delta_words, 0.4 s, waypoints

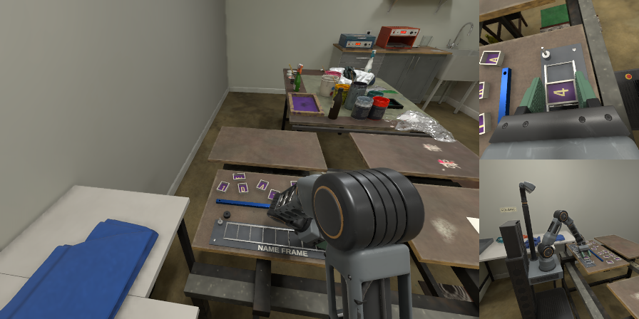R 275 583 362, 81 58 -11, -14 0 -99, 52. Base. Head 9 37. Camera 628, 0 61 79, 100 0 0

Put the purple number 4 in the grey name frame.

R left 1 down 11 tipaway 0 close 3 B500500500 E499500
